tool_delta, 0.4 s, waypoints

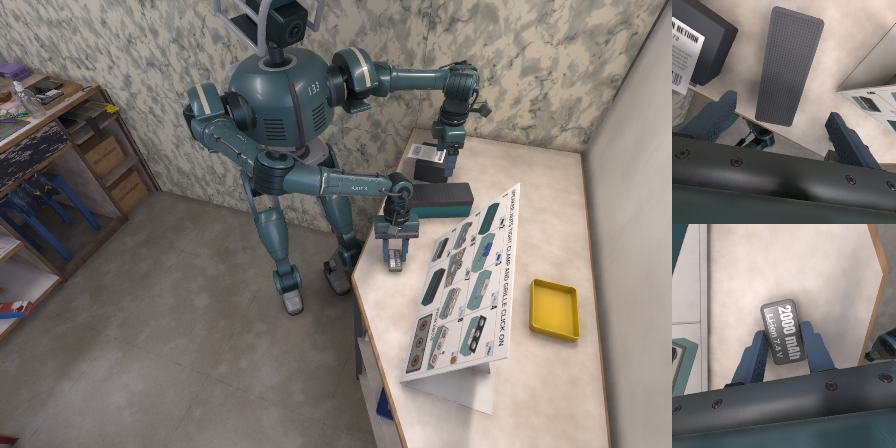R 116 806 602, -1 96 -29, -100 -1 1, 37. L 262 636 800, 0 100 0, -1 0 -100, 100. Base. Camera 830, -4 74 67, 100 6 0

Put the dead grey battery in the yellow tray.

R563548381497500509494 L500500500 B500500500
